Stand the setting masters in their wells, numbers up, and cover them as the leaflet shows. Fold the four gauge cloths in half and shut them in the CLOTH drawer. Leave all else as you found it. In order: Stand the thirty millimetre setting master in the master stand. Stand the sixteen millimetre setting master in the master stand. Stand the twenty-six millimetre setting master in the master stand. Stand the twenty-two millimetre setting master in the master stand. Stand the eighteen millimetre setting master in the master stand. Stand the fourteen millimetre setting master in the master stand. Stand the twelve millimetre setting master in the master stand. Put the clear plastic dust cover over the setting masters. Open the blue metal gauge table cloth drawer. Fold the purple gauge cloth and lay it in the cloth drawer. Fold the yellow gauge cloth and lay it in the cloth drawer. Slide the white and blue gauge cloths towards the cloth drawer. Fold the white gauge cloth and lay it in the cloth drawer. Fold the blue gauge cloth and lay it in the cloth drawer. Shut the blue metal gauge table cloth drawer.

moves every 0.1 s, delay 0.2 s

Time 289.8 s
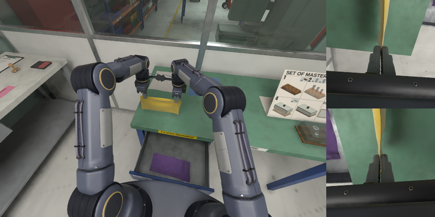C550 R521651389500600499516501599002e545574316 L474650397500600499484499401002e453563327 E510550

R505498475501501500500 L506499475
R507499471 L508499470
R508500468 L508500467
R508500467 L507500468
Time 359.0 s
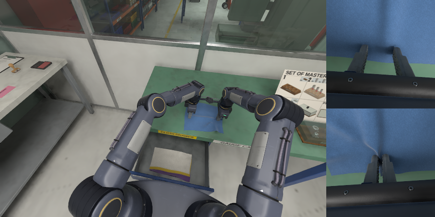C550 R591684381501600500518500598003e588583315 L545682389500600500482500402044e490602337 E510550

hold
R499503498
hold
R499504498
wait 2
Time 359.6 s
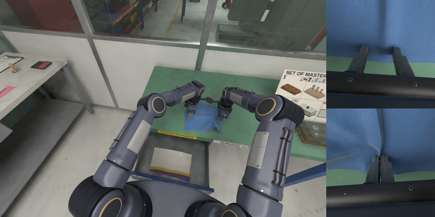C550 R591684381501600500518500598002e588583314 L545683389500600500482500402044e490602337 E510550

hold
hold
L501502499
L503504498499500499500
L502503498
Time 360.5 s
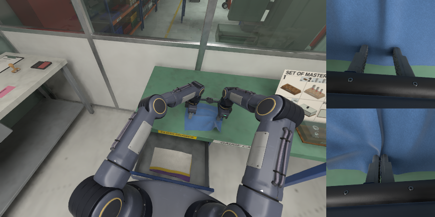C550 R591684381501600500518500598002e589583314 L546684389500600499482499402044e491604337 E510550

L499501499
L499503499
L499504499
L499505499
hold
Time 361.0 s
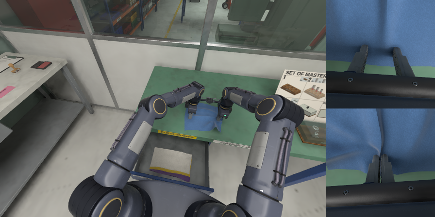C550 R591684381501600500518499598002e589583315 L546684389501600500482500402044e491604337 E510550

hold
L499504499500500500500
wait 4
L499504499500500500493
hold
hold
L499504499500500500504
hold
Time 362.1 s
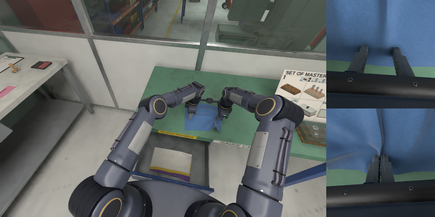C550 R591684381501600500518499598002e589583315 L546684389500600500482500402043e491604337 E510550

L499503498500500500493
L499504498
hold
L499504499499500500504
L499504499500500500493
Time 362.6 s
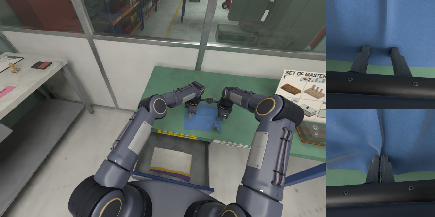C550 R591684381501600500518499598002e589583315 L546684389500600500483500402032e491604337 E510550

hold
L499504498500500500493
L499504498499500500504
L499504498500501500504
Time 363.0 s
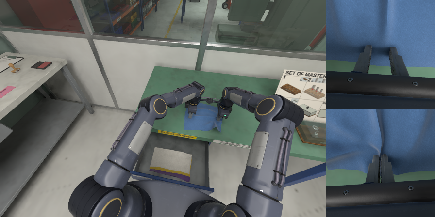C550 R591684381501600500518499598002e589583315 L546684389500600500483500402031e491604337 E510550

L499504498500501500493
hold
hold
L499504499500500500493
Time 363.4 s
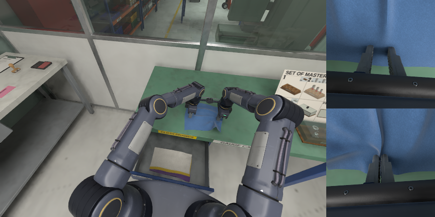C550 R591684381501600500518499598002e589583315 L546684389500600500482500402019e491604337 E510550

hold
L499504499500500500496
hold
L499504498499500500497
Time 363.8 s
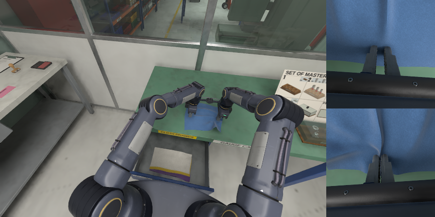C550 R591684381501600500518499598002e589583315 L546684389500600500482500402007e491604337 E510550

hold
hold
hold
hold
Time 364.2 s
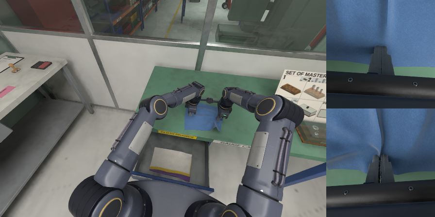C550 R591684381501600500518500598002e589583315 L546684389500600500482500402000e491605337 E510550

hold
hold
hold
hold
hold
hold
hold
hold
hold
hold
hold
L499505498
hold
L499504498
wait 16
R499502498499500500490
R499499498 L499502498
R499496498 L499501498
R499493498500500501500 L499499498
R499490499 L499497498501500499500
R499490499 L499495498
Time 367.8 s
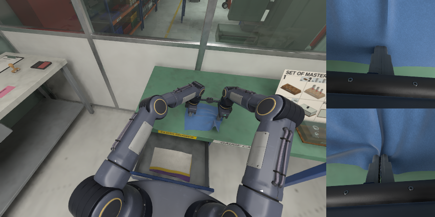C550 R591683380500600499518501598002e589582314 L546684388500600499482499402000e491604336 E510550

R499492499 L499495498
R499495499
R499500499 L499500499
hold
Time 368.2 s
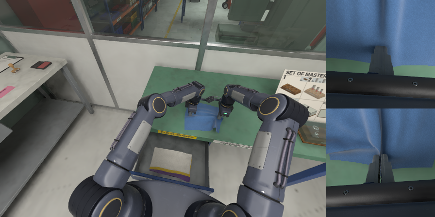C550 R591680380500600500518500598002e589581313 L546683388501600500482500402000e490602337 E510550

hold
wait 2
L499499499500500500540
L499499499500500500540
L499499499500500500540
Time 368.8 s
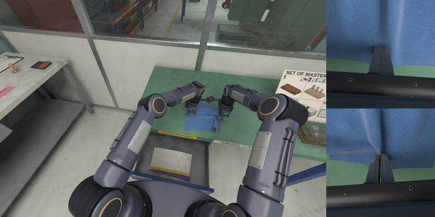C550 R591681380500600500518500598002e589581313 L546683388501600500482500402000e490602337 E510550

L499499499500500500539
hold
L498500498
hold
